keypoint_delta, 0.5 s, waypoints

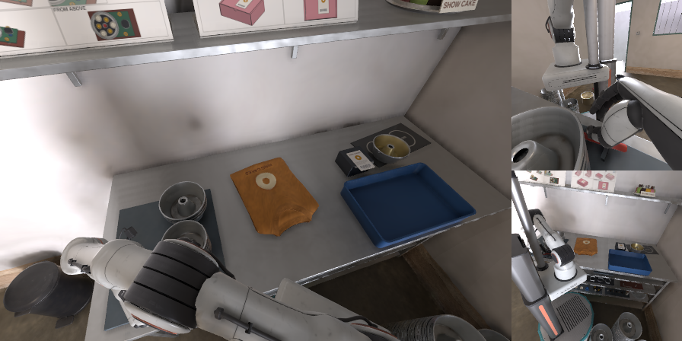R -201 713 118, 64 75 18, 45 -18 -87, 28, tips 22 42 176, 34 91 178, 9 91 178, -14 57 94, -30 56 85. Base. Head 26 50. Camera 1645, 0 77 64, 100 0 0

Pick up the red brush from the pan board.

R488532518497501507503499501t500500500i500500500m500500500r500500500l501500499 B500500500
